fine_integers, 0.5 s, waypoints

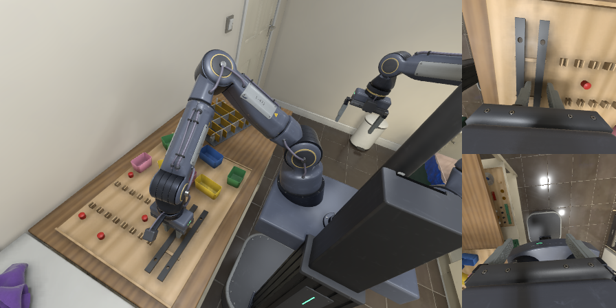R 304 53 284, 0 0 -100, 0 -100 0, 110. L -268 449 51, 0 0 -100, 2 100 0, 32. Base. Camera -503 248 695, 68 21 -70, 43 -89 15
30359,5279,28372,31393,2,-15,11000,-26809,44906,5127,238,31367,-10,3209,0,0,0

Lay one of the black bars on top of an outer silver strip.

30370,5224,28372,31405,-2,-11,11000,-26774,44917,2674,226,31387,22,9,3,1,-2
